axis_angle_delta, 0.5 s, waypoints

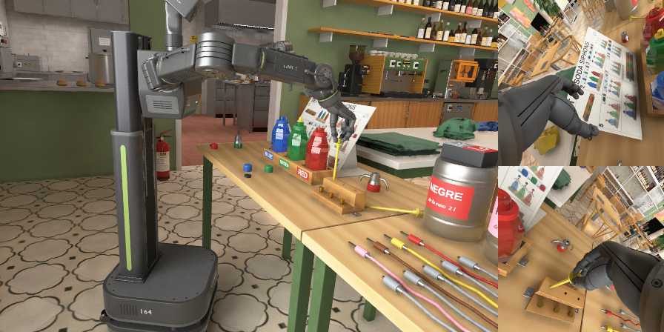R 645 -266 939, 0 -1 -100, 95 32 0, 5, tips 11 28 105, 18 45 105, 3 46 105, -8 34 53, -18 33 48. L 543 301 1052, 0 0 -100, -93 36 0, 63, tips 13 -2 105, 20 -77 105, 5 -77 105, -8 -34 55, -18 -33 50. Base. Camera 452 -1272 1123, -7 96 -28, 99 9 5

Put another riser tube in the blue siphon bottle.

right position: -0.1 0.0 2.0; gripper: 0.0; thumb: 0.1 0.7 -0.1; index: 0.0 -0.4 -0.2; middle: 0.1 -0.4 -0.2; ring: 0.0 0.0 0.0; little: 0.0 0.0 0.0
left thumb: 0.0 0.0 0.0; index: 0.0 0.0 0.0; middle: 0.0 0.0 0.0; little: 0.0 0.0 0.0
